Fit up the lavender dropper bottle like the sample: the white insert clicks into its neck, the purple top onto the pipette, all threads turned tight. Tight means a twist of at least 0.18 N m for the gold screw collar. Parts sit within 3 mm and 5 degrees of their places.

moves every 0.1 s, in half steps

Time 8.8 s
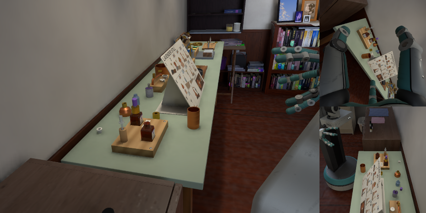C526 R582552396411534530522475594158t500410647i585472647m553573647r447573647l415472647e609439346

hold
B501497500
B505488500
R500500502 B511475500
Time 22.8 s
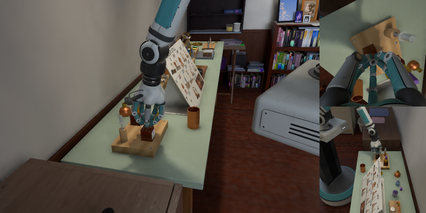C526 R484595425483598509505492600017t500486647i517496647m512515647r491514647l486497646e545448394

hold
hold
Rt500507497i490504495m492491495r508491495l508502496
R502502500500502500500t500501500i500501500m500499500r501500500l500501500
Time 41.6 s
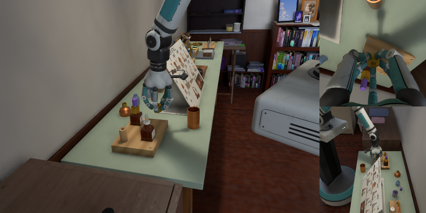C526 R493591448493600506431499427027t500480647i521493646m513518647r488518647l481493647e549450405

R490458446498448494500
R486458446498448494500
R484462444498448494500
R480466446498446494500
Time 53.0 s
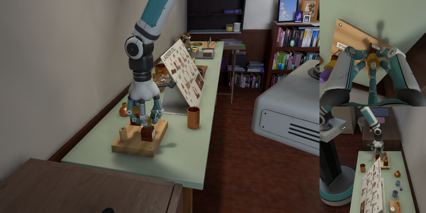C526 R484593426501600500441500419038t500473646i526492647m516522647r484522646l474491646e541452396

R504498500500396502500
R502498500500396502500
R502498500500396500500
R502498500500394500500
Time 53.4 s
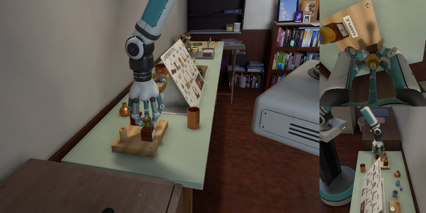C526 R484593426500600500514500401038t500473646i526492646m516522647r484522646l474491646e541452396

R502498500498394500500
R504498500498418500500
R504498500500460500500
hold
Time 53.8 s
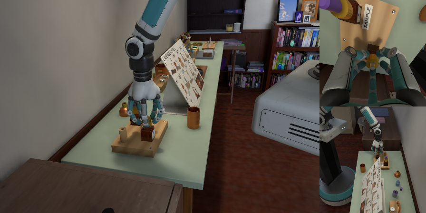C526 R484593426501600500558500418038t500473646i526492647m516522647r484522646l474491646e541452396

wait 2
Rt500503500i497501500m498497500r502498500l503501500
R502498500500504500500t500504500i495501500m497496500r502496500l504501500
R502498500500510500500t500504500m497496500r502496500l504501500
R502498500500520502500t500504500i495502500m496496500r503496500l504502500
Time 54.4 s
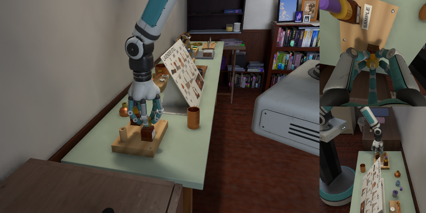C526 R484593426501600500555500416032t500476646i522493647m514519647r486520647l477492646e541452396

R502498500500552502500t500504500i495502500m496496500r499500500l504502500
R502498502500586500500t500500501i495502500m499499500r499501500l504502500
R502498502500602500500t500502499i496502498m496496497r503495498l504501498
R502498500500606500500t500506496i491503494m492490493r508488494l511502494
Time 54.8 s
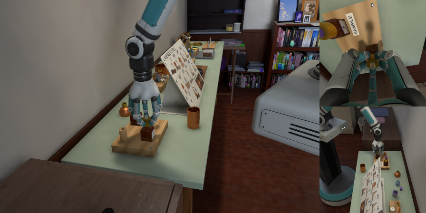C526 R484593426500600500504500400030t500478647i519493647m513518648r486520647l478494647e541452396

R502500500502606500500t500511494i485505490m489485490r511484491l516504491
R504500500502606500500i485506491l517504491
R504498500500606500500m489488491
R502498500500608500500
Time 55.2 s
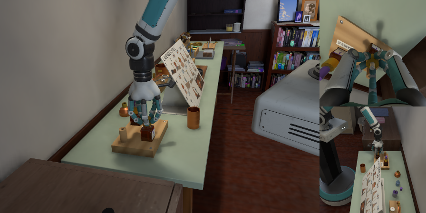C526 R484594426500600500432500427026t500479646i518493646m513515646r487518646l479494646e541452396

R502498500500608500500m488488492r510487492
R502498500500606500500
R504498500500606500500
R504498502500606500500
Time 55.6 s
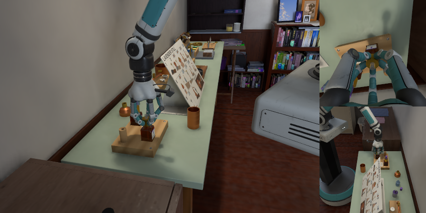C526 R484594426500600500400500497026t500479646i518493646m513515646r487518646l479494646e541452396

R502498502500606500500
R502498500502606500500
R502498500502606500500
R502498500500606500500
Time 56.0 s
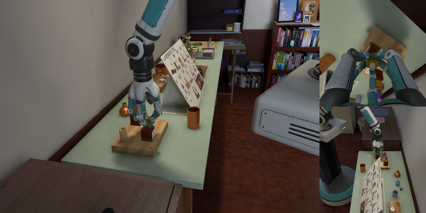C526 R484594426500600500427500568026t500479646i518493646m513515646r487518646l479494646e541452396

R504498500500606500500
R504498500500606500500
R502498500502608500500
R502498500502608500500i487507492m487489491r510486491l517503491
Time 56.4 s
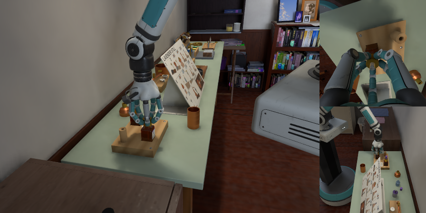C526 R484594426500600500497500600026t500479646i518493646m513515646r487518646l479494646e541452396

R502498500500606500500
R504498502500606500500
R504498502502606500500
R504498500502606500500
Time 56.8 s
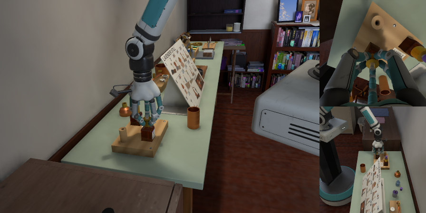C526 R484594426500600500569500573026t500479646i518493646m513516646r487518646l479494646e541452396

R502498500500606500500
R502498500500606500500
R502498500502606500500
R502498500502600500500
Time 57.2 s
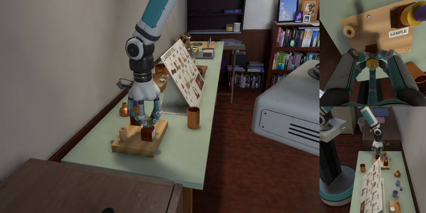C526 R484594426500600500600500503026t500479646i518493646m513516646r487518646l479494646e541453397

R502498500502564500500
hold
R504496500
R504496500500500500500
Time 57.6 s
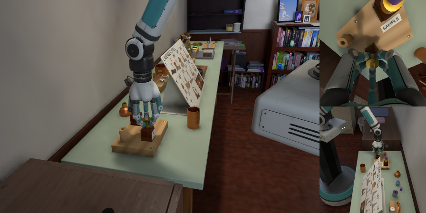C526 R484594426500600500597500475026t500479646i518493646m513516646r487518646l479494646e541452396

hold
Rt500507497i490505495m491491494r508490494l512502494
R502498500500498500500t500502499i497502498m497497498r503496498l504501498
R502498500500494500500t500499500i501500500m500501500r500501500l499500500
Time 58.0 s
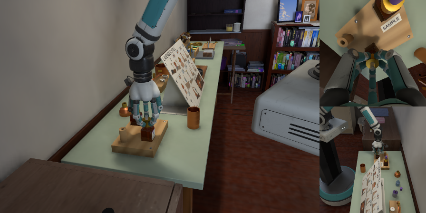C526 R484594426500600500597500476027t500479646i519493646m513516647r486518647l478494646e541452396

R502496500500484500500
R504496500500468500500t500499500m500501500r500501500
R504498500500438500500i501500500l500500499
R502498500500410500500t500497499i503499499m502502499r499502499l498499499
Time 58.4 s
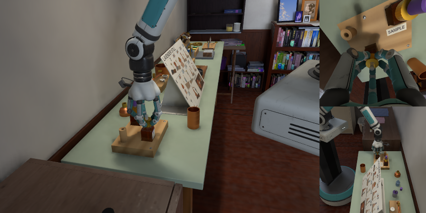C526 R484594426500600500600500510030t500477646i521493646m513518647r485519647l476493647e541452396

R502498500500398500500t500497499i503498499r498502499l497499499
R502498500498396500500m502502500
R504498500498396500500t500499501i503499501m502503501l499500501
R504498500498396502500t500499501r500501501l500500501
